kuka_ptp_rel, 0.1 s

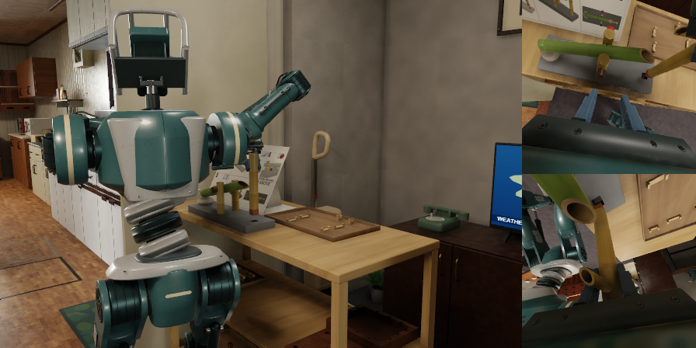R joints -15 125 2 116 -44 103 -155, 229 -376 222, -68 4 -73, -5 -100 -1, 30. L joints 97 -4 -88 95 -93 61 -155, 343 -222 199, 8 -52 -85, -98 -22 4, 40. Torso joints 353. Base. Camera -1180 229 433, 90 -41 -15, -41 -91 -1

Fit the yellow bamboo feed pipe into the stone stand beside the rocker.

R: PTP_REL {A1 0.03, A2 -0.05, A3 -0.03, A4 -0.01, A5 -0.04, A6 0.02, A7 -0.02}
R: GRIP(0.0)
L: PTP_REL {A1 0.01, A2 -0.05, A3 0.00, A4 -0.04, A5 0.00, A6 0.01, A7 0.00}
